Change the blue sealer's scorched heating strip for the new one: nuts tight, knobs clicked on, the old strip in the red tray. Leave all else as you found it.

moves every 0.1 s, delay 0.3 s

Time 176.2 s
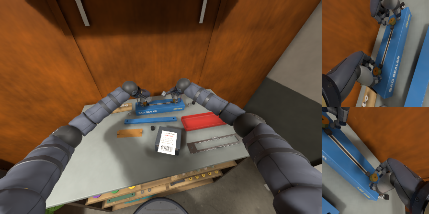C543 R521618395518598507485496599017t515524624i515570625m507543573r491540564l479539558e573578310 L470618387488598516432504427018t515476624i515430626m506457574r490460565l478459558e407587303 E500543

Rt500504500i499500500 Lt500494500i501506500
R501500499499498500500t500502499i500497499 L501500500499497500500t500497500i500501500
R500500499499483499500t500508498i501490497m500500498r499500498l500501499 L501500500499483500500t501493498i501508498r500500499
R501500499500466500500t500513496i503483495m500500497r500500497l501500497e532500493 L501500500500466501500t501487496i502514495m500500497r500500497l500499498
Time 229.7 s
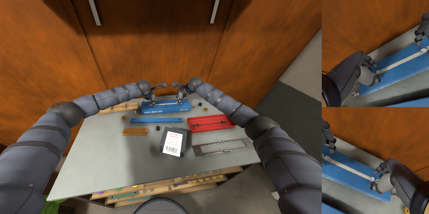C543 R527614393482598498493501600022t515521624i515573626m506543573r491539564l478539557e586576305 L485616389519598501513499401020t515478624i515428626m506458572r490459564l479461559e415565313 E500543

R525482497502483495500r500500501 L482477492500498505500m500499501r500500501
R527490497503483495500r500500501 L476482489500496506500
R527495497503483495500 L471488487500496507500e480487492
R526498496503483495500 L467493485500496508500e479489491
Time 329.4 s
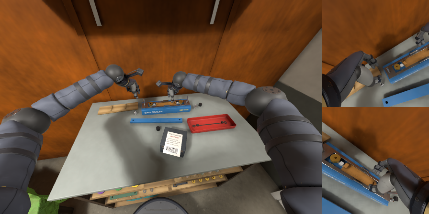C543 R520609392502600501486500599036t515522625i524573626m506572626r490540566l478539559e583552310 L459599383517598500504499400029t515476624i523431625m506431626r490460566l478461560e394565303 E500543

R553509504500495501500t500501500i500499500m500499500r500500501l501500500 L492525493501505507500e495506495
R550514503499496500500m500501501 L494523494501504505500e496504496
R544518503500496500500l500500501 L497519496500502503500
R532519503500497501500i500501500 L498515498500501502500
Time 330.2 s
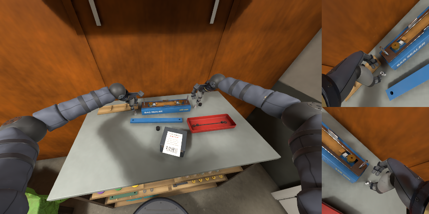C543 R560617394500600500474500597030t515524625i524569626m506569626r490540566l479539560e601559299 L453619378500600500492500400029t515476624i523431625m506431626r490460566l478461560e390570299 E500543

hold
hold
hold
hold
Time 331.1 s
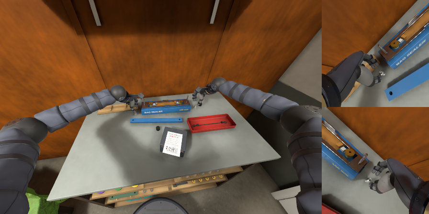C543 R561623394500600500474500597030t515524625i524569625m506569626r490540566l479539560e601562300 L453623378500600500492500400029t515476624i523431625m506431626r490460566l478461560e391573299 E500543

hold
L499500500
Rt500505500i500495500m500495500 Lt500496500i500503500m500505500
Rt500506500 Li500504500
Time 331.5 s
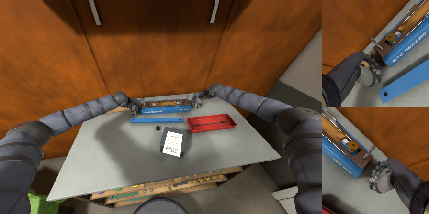C543 R561629394500600500474500597030t515524625i524569625m506569626r490540566l479539560e600563300 L453629378500600500492500400029t515476624i523431625m506431626r490460566l478461560e391575298 E500543

Rt500506500i500494500m500494500 Lt500496500i500504500m500506499
Rt500505500i500494500m500494500 Lt500497500i500504500m500506499
R500500500t500505500i500494500m500494500 Lt500497500i500504500m500505500
Rt500505500i500494500m500494500 Lt499497500i500504500m500504500
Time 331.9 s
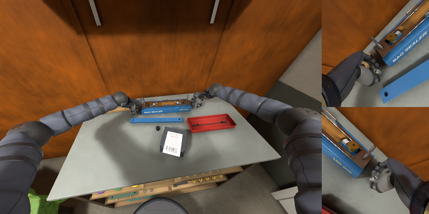C543 R561629394500600500474500597021t515529625i524565626m506564626r490540566l479539560e601563300 L453629378500600500492500400022t515472624i523434625m506435625r490460566l478461560e391575298 E500543

Rt500505500i500494500m500494500 Lt499497500i500504500m500504500
Rt500500499i500494499m500499499 Lt500496500i500504500m500505500
Rt500505498i499498499m500497498r500500499l500500499 Lt500498500i500504500m500500501
Rt501511497i499498499m500496498r500500498l500500498 Lt500501500i500505500m500499500
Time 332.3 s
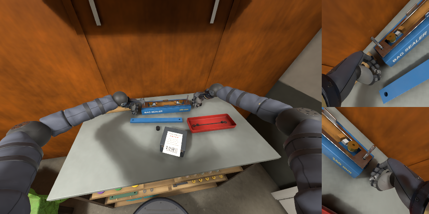C543 R561629394500600500474500597010t515533625i524558626m506558626r490540566l479539560e600563300 L453629378500600500492500400013t515469624i523439625m506441625r490460566l478461560e391575299 E500543

Ri499498499r500500497l501500497 Li500505500
Rr500500497 Lt500497500i500500499m500503499
Ri499496498m499495497r500500497l501500497 Lt501491498i499500499m500505498r500500499l501500499
Rt500508497r500500497 Lr500500497l501500497
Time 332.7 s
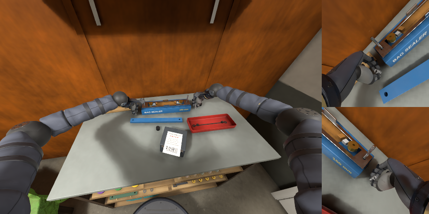C543 R561629394500600500474500597008t515534624i524557626m507558626r490540565l479539558e600563300 L453629378500600500492500400011t515469624i524444626m506442626r490460566l478461560e391575299 E500543

R500499500 L500499500t501492497i500502499
R500493500r500500497l500500498 L500493500t500492498i500503499m499505498r500500497l501500497
R500485500 L500486500r500500497l501499497
R500482500 L500482499i499503499
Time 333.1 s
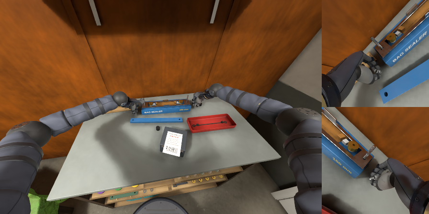C543 R561629394500600500474500597007t515535624i524557625m506557625r491540561l479539555e600563300 L453629378500600500492500400008t516467624i523443625m507443625r490460564l479461558e391575299 E500543

R500483500m500496499r499501498l500501499 L501483499r500500497l500500498
R500490500 L500489500i499504499l500500498e499491502
R500496500 Lt500492498r500499497l500500498e499494501
Rr500501499l500501499 L500500500l500499498
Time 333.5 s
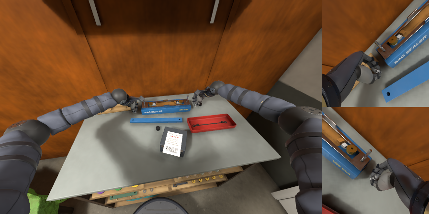C543 R561623394500600500474500597007t515535624i524557625m506557625r491540559l479539553e601561299 L453623378500600500492500400008t516466624i524443625m506443625r490460561l479460555e391572299 E500543

Lt500491497m500505498
R499498499 L501498500r500499499l500499499
R497490499r500502499l500501499 L502489500t499491497l500499499
R494480500 L504479502r499499499
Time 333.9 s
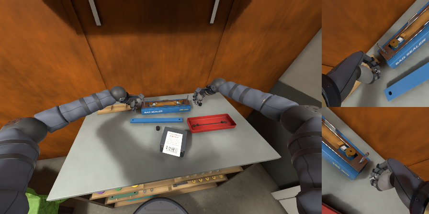C543 R561621394500600500474500597008t515535624i524557625m506557626r490541557l478541552e602560299 L453621378500600500492500400008t516466624i523444625m506443625r490459557l479460552e391571299 E500543

R487469500 L510468506m500506497r499499499
R479462499500499500500e494481506 L516460509t500491497i499505498r500498499l500499500
R474460500 L522458512
R472463500 L525462514t500490497
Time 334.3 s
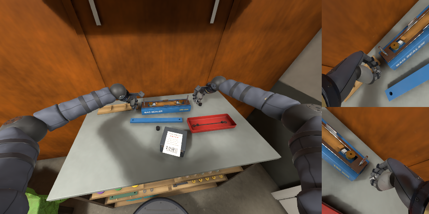C543 R559615394500600500474500597008t515535624i524557625m506557626r490543556l478542551e601557300 L455615379500600500492500400007t515466624i524444625m506443626r490458556l478459551e392568301 E500543

R474472500 L525473514500500501500i499504499
R479482500 L521484512t500489497
R487495500 L513497507
R494504499 L505506503
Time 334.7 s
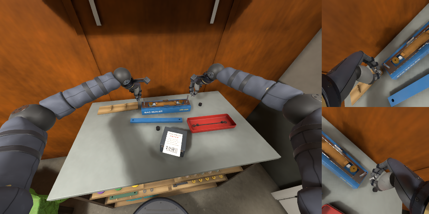C543 R548599394500600500473500596008t515535624i524557625m506557626r490543556l478542551e597550303 L464598384500600500492500400007t515466624i523444625m506443625r490457556l478458551e402561308 E500543

R497507499 L501507501
R499504500 L501504500
L501502500
hold
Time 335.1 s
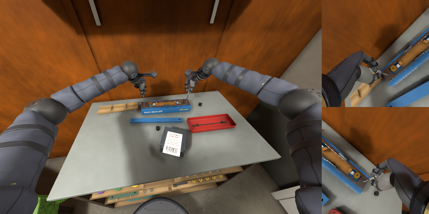C543 R543598394500600500473500596008t515535624i524557625m506557626r490543556l478542551e595550304 L469598387499600500492500400007t515466624i523444625m506443625r490457556l478458551e406561310 E500543

hold
R500503500 L500503500
R500506500 L500506500
R501508500 L500508500
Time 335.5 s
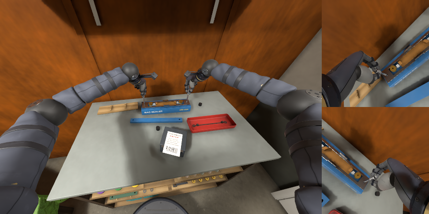C543 R543598394500600500473500596008t515535624i524557625m506557626r490543556l478542551e595550304 L469598387499600500492500400007t515466624i523444625m506443625r490457556l478458551e406561310 E500543

R500509500e500500500 L500508500e498500499
R500514500 L500514500
R500519499 L500519499
R500525499 L500524500
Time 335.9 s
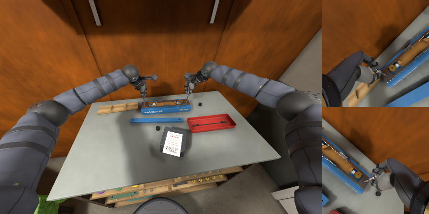C543 R543602394500600500473500596008t515535624i524557625m506557626r490543556l478542551e595550304 L469602387500600500492500400007t515466624i523444625m506443625r490457556l478458551e406562310 E500543

R500524500 L500525500
R500518500 L500519500
R500511500 L500511499
R500506500 L500505499
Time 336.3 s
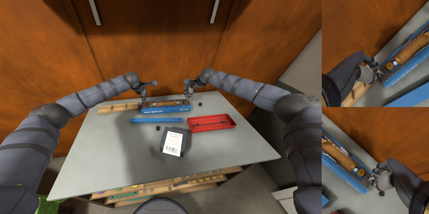C543 R543611394500600500473500596008t515535624i524557625m506557626r490543556l478542551e595555304 L469611387500600500492500400007t515466624i523444625m506443625r490457556l478458551e406566309 E500543

R500502500
L500501500
hold
hold
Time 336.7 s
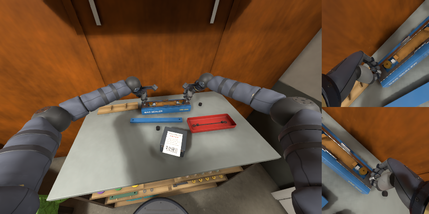C543 R543614394500600500473500596008t515535624i524557625m506557626r490543556l478542551e594556304 L469614387500600500492500400007t515466624i523444625m506443625r490457556l478458551e406568309 E500543

R500500500t500506499m500496498 Lt500492498i499503499m500505499
Rt500502500i500499500m500499500 Lt500497499i500501499m500502499
Rt500499500i500501500m500501500 Lt500501500i500499500m500499500
Rt500498499i500502500m500502500 Lt500502500i500498500m500498500
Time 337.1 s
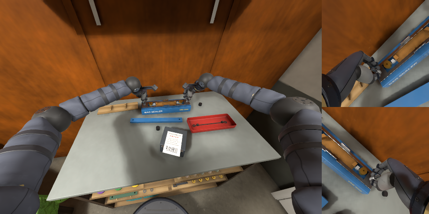C543 R543614394500600500473500596008t515534624i524557625m506557626r490543556l478542551e594556304 L469614387500600500492500400007t515466624i523444625m506443625r490457556l478458551e406568309 E500543

Rt500497500i500504500m500504500 Lt500503500i500497500m500497500
Rt500496500i500505500m500505500 Lt500504500i500496500m500496500
Rt500492500i500510500m500510500r500499502l501498502 Lt500508500i500489500m500489500r500502504l501502503
Rt500494500r500498506l500499503 Lt500506500m500491500r500501503l500501503
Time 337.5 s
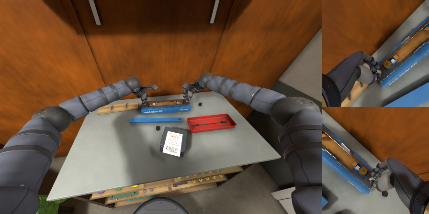C543 R543614394500600500473500596013t515532624i524559625m506560626r490543556l478542551e594556304 L469614387500600500492500400012t515469624i523442625m506441626r490457556l478458551e406568309 E500543

Rt500496500r500499505l500498506 Lr500502506l500501504
Lr500501504l500501502
R500498500r500500502l500500502 L500498500r499500504l500500502
R500489500r500500502l501500502 L500489500r500500502l501501504
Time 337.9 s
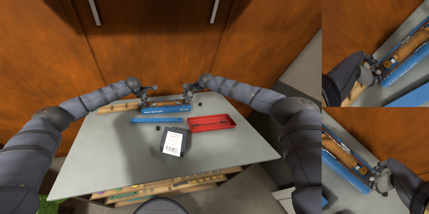C543 R543614394500600500473500596029t515525624i524569625m506569626r490541561l478540555e594556304 L469614387500600500492500400029t515476624i523431625m506431626r490458560l478459554e406568309 E500543

R500478499t500496500i500504500m500503499 L500479500t500504500i500496500m500496500r500500502l501501503
R500469498t500493500i500507500m500507499r500500502e502484499 L500471499t501507500i500493500m500493500r500500502l501501503e500493501
R498467497m500506500l500500501e501481499 L499467497r500500502e497482501
R495471490500502500500l500500501e505483496 L496470493500499500500t500503500r500501501
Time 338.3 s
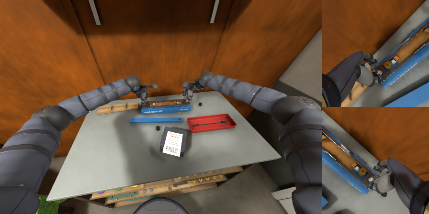C543 R543610394500600500473500596032t515524624i524570625m506570625r490541563l479539558e595555304 L469610387500600500492500400032t514477624i523430625m506430626r490459564l479461558e406566309 E500543

R491479481500505500500r500499501 L491476488
R487492471500507499500 L486490478499498500500
R483504464500508500500r500499501 L482503471499497500500
R481516462499509500500 L479516468500497500500
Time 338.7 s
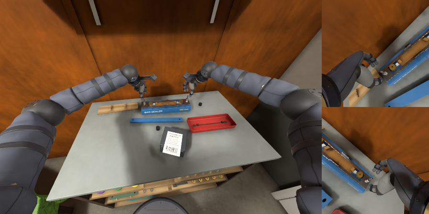C543 R541597390499600500476499597043t515518624i524576625m506576625r490541565l479539559e597547303 L468597384500600501493500400043t515482624i523424625m506424626r490460566l479461560e403560309 E500543

R482523463499509500500 L479525468500497500500
R483529465499508500500 L481531470e475511479
R485532468500507500500 L484534474499498500500
R487532474500506500500 L487533479499498500500
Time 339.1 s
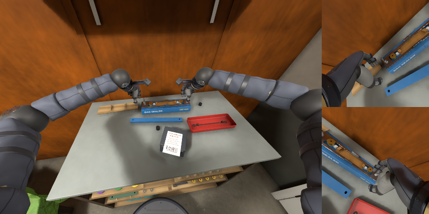C543 R533603374500600500489500599044t515518624i524576625m506576625r490540566l479539559e600548301 L459603371500600501498501400044t515483624i523424625m506424626r490460566l479461560e391563301 E500543

R491532480499505500500 L491531485500498500500
R495524489 L495523492
R497516495 L498515497
R499509499500500500500 L500508499
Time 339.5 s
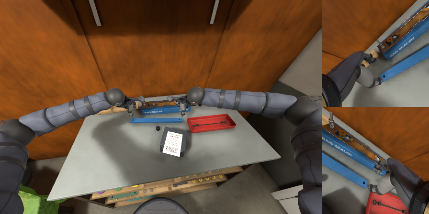C543 R527617363500600500498500600044t515518624i524576625m506576625r490540566l479539559e599555301 L453617362500600500501500400044t515483624i523424625m506424626r490460566l479461560e384570294 E500543

R500504500 L500504500
R500501500
hold
hold
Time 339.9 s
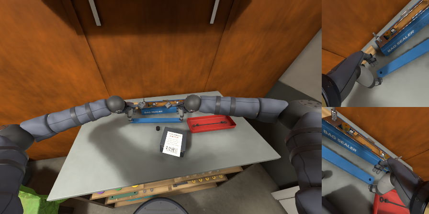C543 R527622361500600500499500600044t515518624i524576625m506576625r490540566l479539559e599557302 L453622361500600500501500400044t515483624i523424625m506424626r490460566l479461560e384572293 E500543

hold
R500510500e498503501 L500510500
R500519500e498507501 L500519500
R500521500e498507501 L500521500
R501515501e497508501 L500515500
